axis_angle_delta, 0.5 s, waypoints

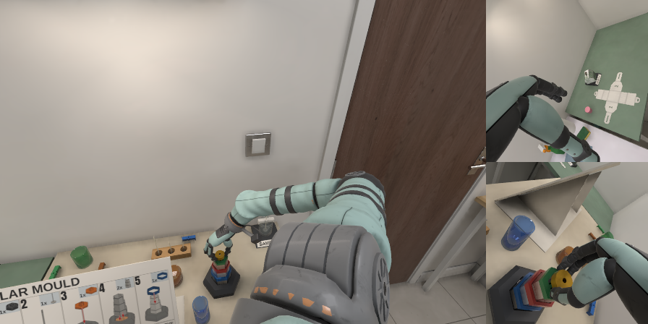R 262 -472 144, -2 -1 -100, 81 59 -2, 22, tips 11 22 104, 20 56 105, 6 58 105. L 305 469 597, 0 0 -100, -100 0 0, 81, tips 13 10 103, 18 -89 104, 3 -90 105. Base. Head -67 33. Camera 23 -81 788, 32 -77 -55, -92 -39 0

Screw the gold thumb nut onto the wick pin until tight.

right position: 0.2 0.2 -0.1; rotation: 0.00 -0.02 -1.00 52.5; gripper: 0.8; thumb: 0.3 1.3 -0.3; index: -0.1 -0.7 -0.2; middle: 0.0 -0.7 -0.2
left position: 0.2 -0.1 0.0; rotation: 0.41 0.91 -0.04 0.1
base: 0.0 0.0 0.0
head: 0.1 0.0
